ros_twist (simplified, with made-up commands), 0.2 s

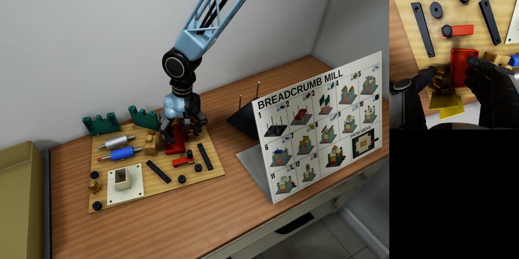R 723 159 70, 4 12 -99, 32 94 13, 66, tips 0 -53 176, 30 37 178, 0 37 178, -30 37 178. Base. Camera 220 311 653, 62 -25 -74, -45 -89 -8

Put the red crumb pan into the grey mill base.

twist: {linear: {x: 0.000, y: 0.000, z: 0.000}, angular: {x: 0.00, y: 0.00, z: 0.00}}
gripper: {position: 0.046}
thumb: {thumb_x: 0.000, thumb_y: 0.036, thumb_z: 0.000}
index: {index_x: 0.000, index_y: -0.035, index_z: 0.000}
middle: {middle_x: 0.000, middle_y: -0.035, middle_z: 0.000}
ring: {ring_x: 0.000, ring_y: -0.035, ring_z: 0.000}
cmd_vel: {linear: {x: 0.000, y: 0.000}, angular: {z: 0.00}}
